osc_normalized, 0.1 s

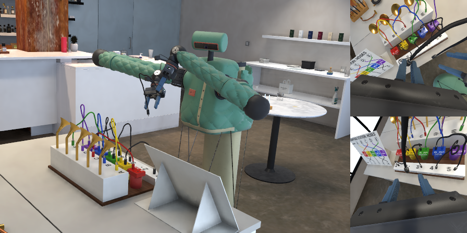R 580 68 318, 60 43 -67, 41 -89 -21, 50. L 629 181 439, 53 -6 -84, -64 -69 -35, 13. Base. Camera 1855 1625 780, -66 -71 -25, -74 67 6

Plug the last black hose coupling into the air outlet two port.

[0.045, 0.032, -0.018, 0.021, -0.010, 0.005, 0.10, 0.000, 0.000, 0.000, 0.000, 0.000, 0.000, 1.00, 0.000, 0.000, 0.000]
